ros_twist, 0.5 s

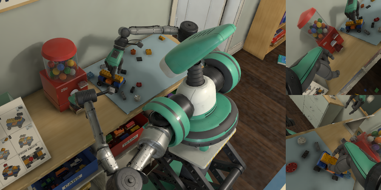R 525 16 94, 0 0 -100, -25 97 0, 20, tips 15 23 124, 15 70 125, 7 45 63, -10 43 56, -22 42 51. L 393 335 179, 0 -1 -100, -92 38 0, 29, tips 15 -17 124, 15 -77 126, 6 -44 74, -10 -40 66, -22 -39 59. Base. Camera -280 829 1140, 42 -55 -72, -75 -66 6

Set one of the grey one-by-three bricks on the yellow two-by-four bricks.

right_twist: {linear: {x: 0.193, y: -0.077, z: 0.048}, angular: {x: 0.00, y: 0.00, z: -0.78}}
right_gripper: {position: 0.041}
right_thumb: {thumb_x: 0.000, thumb_y: -0.025, thumb_z: 0.000}
right_index: {index_x: 0.000, index_y: 0.028, index_z: 0.002}
right_middle: {middle_x: 0.000, middle_y: -0.003, middle_z: 0.018}
right_ring: {ring_x: 0.000, ring_y: -0.002, ring_z: 0.012}
right_little: {little_x: 0.000, little_y: -0.003, little_z: 0.010}
left_twist: {linear: {x: 0.000, y: 0.000, z: 0.000}, angular: {x: 0.00, y: 0.00, z: 0.00}}
left_gripper: {position: 0.029}
left_thumb: {thumb_x: 0.000, thumb_y: 0.000, thumb_z: 0.000}
left_index: {index_x: 0.000, index_y: 0.000, index_z: 0.000}
left_middle: {middle_x: 0.000, middle_y: 0.000, middle_z: 0.000}
left_ring: {ring_x: 0.000, ring_y: 0.000, ring_z: 0.000}
left_little: {little_x: 0.000, little_y: 0.000, little_z: 0.000}
cmd_vel: {linear: {x: 0.000, y: 0.000}, angular: {z: 0.000}}
